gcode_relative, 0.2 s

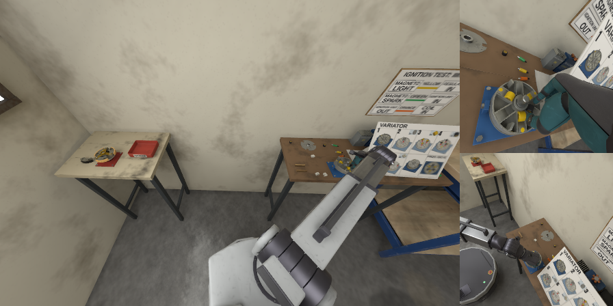R 440 -599 69, 0 -1 -100, 72 -70 0, 9, tips 15 28 122, 15 67 123, 6 36 86, -9 32 78, -18 33 69. Base. Camera 30 158 760, 65 -9 -75, -14 -99 0

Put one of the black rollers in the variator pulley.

G91 G1 X11.8 Y1.2 Z25.9 A-2.2 B1.8 C1.0 S9.5
